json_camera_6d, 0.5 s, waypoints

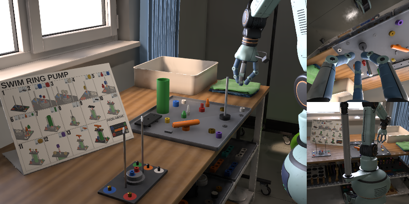R 360 -84 1455, -9 93 36, -99 -5 -13, 18, tips 0 -17 147, 15 9 147, -15 9 147. Base. Camera 565, 0 -95 -32
{"arm": {"position": [0.360, -0.084, 1.455], "rotation": [0.104, 0.370, -0.923, -0.990, -0.048, -0.130], "gripper": 0.018, "thumb": [0.000, -0.017, 0.147], "index": [0.015, 0.009, 0.147], "middle": [-0.015, 0.009, 0.147]}, "base": [0.000, 0.000, 0.000]}

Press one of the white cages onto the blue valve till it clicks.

{"arm": {"position": [0.395, -0.032, 1.581], "rotation": [0.000, 0.357, -0.934, -0.994, -0.105, -0.040], "gripper": 0.019, "thumb": [0.000, -0.017, 0.147], "index": [0.015, 0.008, 0.147], "middle": [-0.015, 0.009, 0.147]}, "base": [0.000, 0.000, 0.000]}
